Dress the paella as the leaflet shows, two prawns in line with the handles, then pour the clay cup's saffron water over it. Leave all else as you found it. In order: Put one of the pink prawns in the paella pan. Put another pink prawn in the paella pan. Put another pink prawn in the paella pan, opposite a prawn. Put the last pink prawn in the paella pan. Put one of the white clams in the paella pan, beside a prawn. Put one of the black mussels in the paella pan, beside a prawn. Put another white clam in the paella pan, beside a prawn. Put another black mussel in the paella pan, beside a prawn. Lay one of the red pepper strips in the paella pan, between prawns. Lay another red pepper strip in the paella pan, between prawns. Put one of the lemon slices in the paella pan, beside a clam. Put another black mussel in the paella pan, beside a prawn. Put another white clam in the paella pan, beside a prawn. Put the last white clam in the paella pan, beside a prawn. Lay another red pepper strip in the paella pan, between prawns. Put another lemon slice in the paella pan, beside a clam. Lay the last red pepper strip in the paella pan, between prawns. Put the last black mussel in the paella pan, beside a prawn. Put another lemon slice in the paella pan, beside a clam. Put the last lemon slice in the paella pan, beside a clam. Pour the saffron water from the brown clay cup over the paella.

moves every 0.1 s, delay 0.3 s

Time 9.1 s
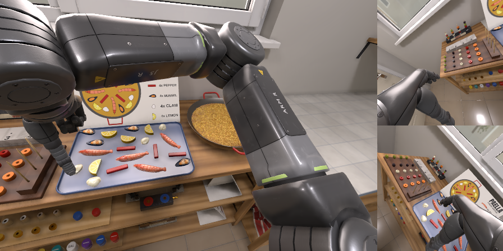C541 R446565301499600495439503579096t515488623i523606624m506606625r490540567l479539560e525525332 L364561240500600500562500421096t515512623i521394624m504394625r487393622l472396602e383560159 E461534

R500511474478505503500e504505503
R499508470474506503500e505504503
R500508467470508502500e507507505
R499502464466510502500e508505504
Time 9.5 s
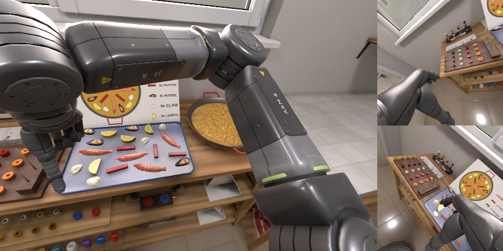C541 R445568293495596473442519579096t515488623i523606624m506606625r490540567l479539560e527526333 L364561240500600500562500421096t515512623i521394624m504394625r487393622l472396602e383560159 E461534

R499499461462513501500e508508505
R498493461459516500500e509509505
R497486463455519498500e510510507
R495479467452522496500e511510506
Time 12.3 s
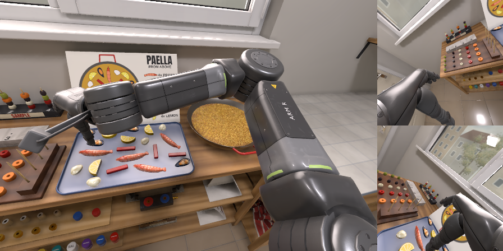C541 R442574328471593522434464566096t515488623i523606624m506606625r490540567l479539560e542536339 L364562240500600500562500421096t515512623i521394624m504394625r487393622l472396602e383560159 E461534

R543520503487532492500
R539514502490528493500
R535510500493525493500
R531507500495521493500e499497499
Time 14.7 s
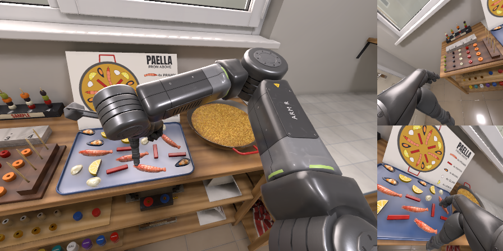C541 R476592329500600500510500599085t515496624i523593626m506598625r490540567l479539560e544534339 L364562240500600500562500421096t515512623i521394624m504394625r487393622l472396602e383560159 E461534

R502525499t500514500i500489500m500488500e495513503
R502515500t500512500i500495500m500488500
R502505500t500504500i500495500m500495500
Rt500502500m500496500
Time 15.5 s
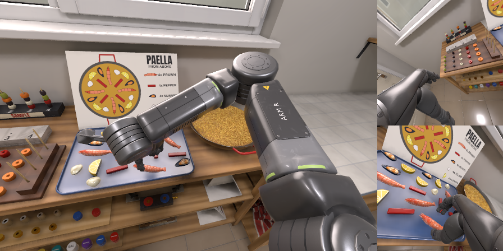C541 R476606329500600500510500600043t515517624i524575626m506575625r490540567l479539560e541537339 L364561240500600500562500421096t515512623i521394624m504394625r487393622l472396602e383560159 E461534

R501503500501501500500t500508499i499495499m500495499r500501499l500501498
R501505500t500501500i500499500m501500500r500500501l500500501
R501505500501501500500t500498500i500502500l500500501
R501506500500501500500
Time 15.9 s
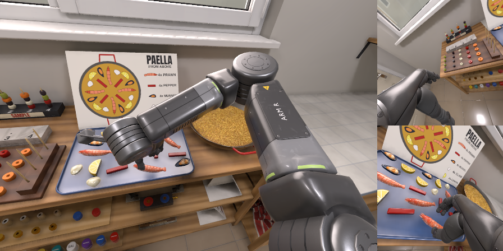C541 R476607329500600500510500599034t515522624i524571625m506572625r490540565l479539559e541538339 L364561240500600500562500421096t515512623i521394624m504394625r487393622l472396602e383560159 E461534

R501505500
R501505500
R501505500
R501506499
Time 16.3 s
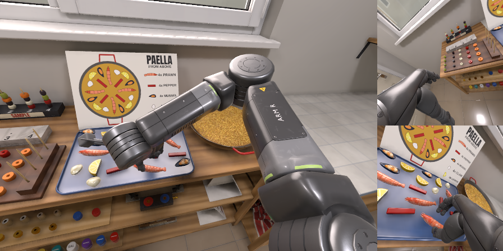C541 R476609329500600501512499599038t515521624i524573625m507573625r490540566l479539560e540539339 L364562240500600500562500421096t515512623i521394624m504394625r487393622l472396602e383560159 E461534

R501506500
R501506500
R502506500
R502506500
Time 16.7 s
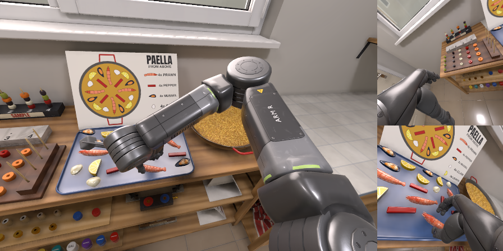C541 R476612329500600501512499599038t515521624i524573625m507573625r490540566l479539560e539541340 L364561240500600500562500421096t515512623i521394624m504394625r487393622l472396602e383560159 E461534

R501505500
R501505500
R501505499
R501506499
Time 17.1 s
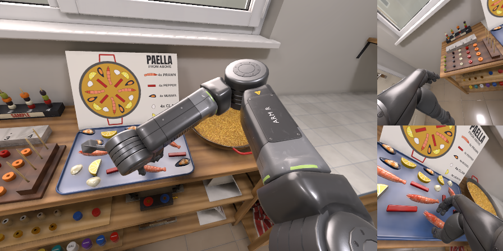C541 R476614330500600501512499599038t515521624i524573625m507573625r490540566l479539560e539542340 L364561240500600500562500421096t515512623i521394624m504394625r487393622l472396602e383560159 E461534

R501506500
R501506500
R501499500
hold
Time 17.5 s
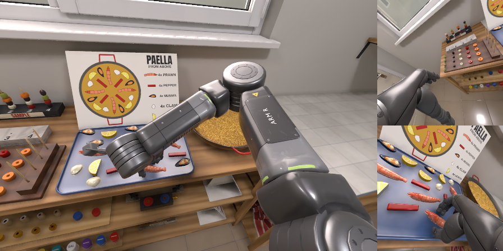C541 R476617329500600501512499599038t515520624i524573625m507573625r490540566l479539560e538544340 L364561240500600500562500421096t515512623i521394624m504394625r487393622l472396602e383560159 E461534

Rt500500501
hold
hold
hold
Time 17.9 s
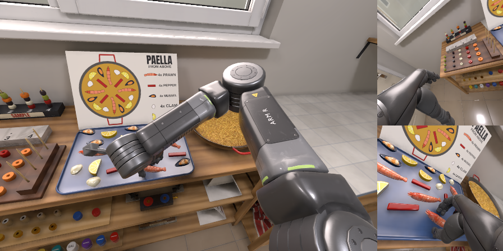C541 R476617329500600500512500599038t515520624i524573625m507573625r490540566l479539560e539544340 L364562240500600500562500421096t515512623i521394624m504394625r487393622l472396602e383560159 E461534

R502498499t500502500m500499500
R501497498t500506499i500496500m500495500
R501497498
Rt500505500i500496500m500495500
Ri500496500m500495500
Rt500503500i500496500m500495500
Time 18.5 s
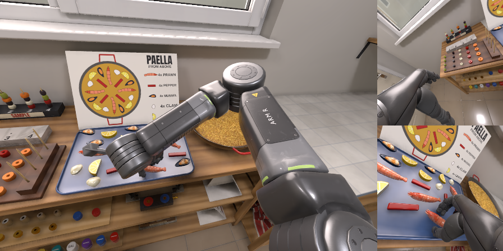C541 R476616329500600501512499599031t515525624i524571625m507570625r490540566l479539560e538544340 L364562240500600500562500421096t515512623i521394624m504394625r487393622l472396602e383560159 E461534

Rt500504500i500496500m500495500
Rt500504500i500496500m500495500
Rt500504500i500496500m500495500
Rt500499500i500496500m499500500
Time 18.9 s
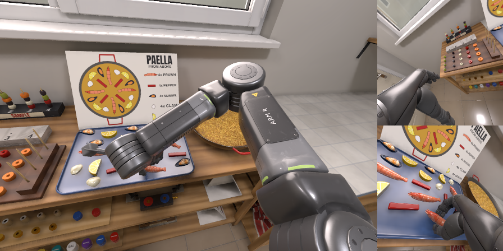C541 R476616329500600501512499599021t515529624i524566625m507564625r490540566l479539560e538544340 L364561240500600500562500421096t515512623i521394624m504394625r487393622l472396602e383560159 E461534

Ri500495500
Rt500506499i500499500m500497499r500500499
Rt501513497i499498499m500494498r500500497l500500498
R501495499499500500500t502516495i499497498m500493497l501500497
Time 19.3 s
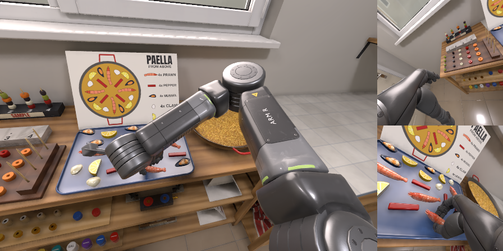C541 R476616329500600501512499599018t515529625i524562625m506562626r490540566l479539560e538544340 L364561240500600500562500421096t515512623i521394624m504394625r487393622l472396602e383560159 E461534

R501487500t501514496i499495498r500500497
R504475502499498501500i499494498m499492497r500500497l501501497
R508464505500495501500r500500497
R517462511500489500500r500500497l500500498
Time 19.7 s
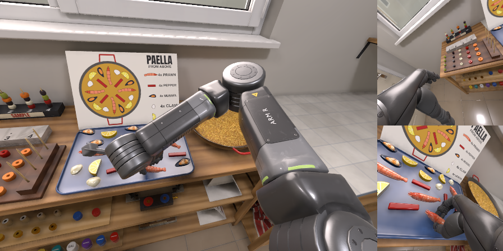C541 R476615329500600500512500599014t516533624i523562625m506561625r491540564l479539557e539543340 L364562240500600500562500421096t515512623i521394624m504394625r487393622l472396602e383560159 E461534

R527467519500482500500r500500497l500500498e560487495
R540479528500474500500e585500488
R550490534500467500500r499501498l500501498e604516478
R556497535500464500500
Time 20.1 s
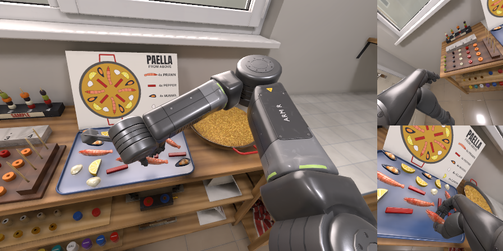C541 R480603332500600500502500600014t516533624i523562625m506560625r491540560l479540555e553537339 L364562240500600500562500421096t515512623i521394624m504394625r487393622l472396602e383560159 E461534

R556499534500464500500
R554500531500465500500r500501499l500501499
R552500528500466500500
R552500526500467501500
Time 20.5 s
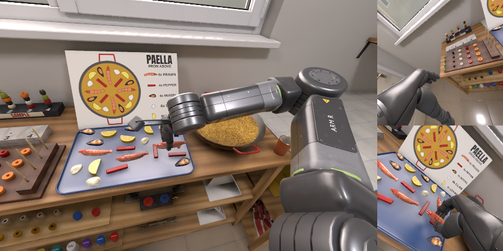C541 R498599344500600499460501592014t516532624i523562625m506560625r490540558l479541552e592546327 L364561240500600500562500421096t515512623i521394624m504394625r487393622l472396602e383560159 E461534

R552500525501468500500t500512496r500501499l500500499
R553500525501467500500
R553499524501467500500
R556499523500465500500e506510488
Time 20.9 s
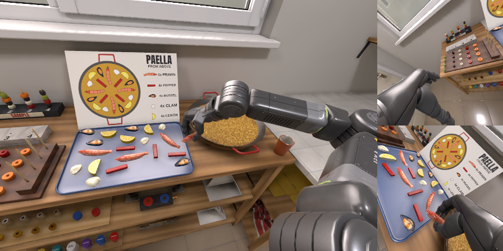C541 R518599355500600498425501566014t516532624i523562625m506560625r490541557l478542552e611558309 L364561240500600500562500421096t515512623i521394624m504394625r487393622l472396602e383560159 E461534

R560500522500462500500
R560504520500462501500
R555510517500466500500
R542511512500474500500
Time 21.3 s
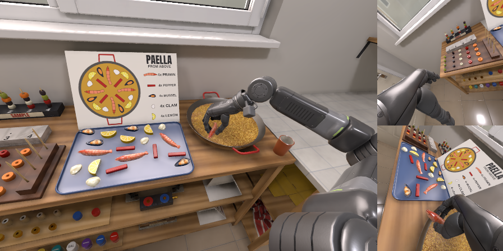C541 R539599364500600499404500528014t515532624i523562625m506560625r490542556l478541551e614562304 L364561240500600500562500421096t515512623i521394624m504394625r487393622l472396602e383560159 E461534

R528507508500482499500
R515502504500490499500
hold
hold
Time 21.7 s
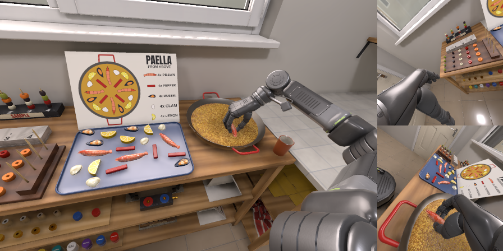C541 R559603370498600499401498488014t515532624i523562625m506560625r490542556l478541551e612560307 L363561240500600500562500421096t515512623i521394624m504394625r487393622l472396602e383560159 E461534

hold
hold
hold
R499500499
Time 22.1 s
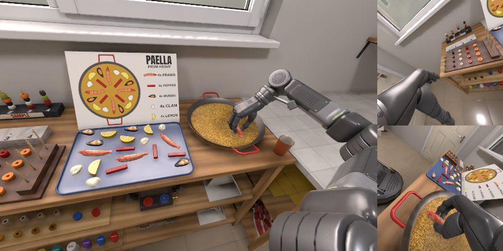C541 R561603371499600499402499482014t515532624i523562625m506560625r490542556l478541551e612560308 L363561240500600500562500421096t515512623i521394624m504394625r487393622l472396602e383560159 E461534

hold
Rt499512497r500501500
R499499499
hold
hold
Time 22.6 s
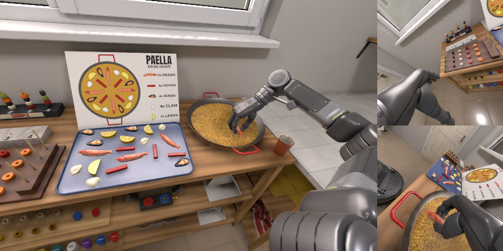C541 R561603370499600499402499482014t515532624i523562625m506560625r490542556l478541551e612560308 L363561240500600500562500421096t515512623i521394624m504394625r487393622l472396602e383560159 E461534

R500504501501497499500
R499510501501494499500
R499515501501494499500
R499515501500496500500
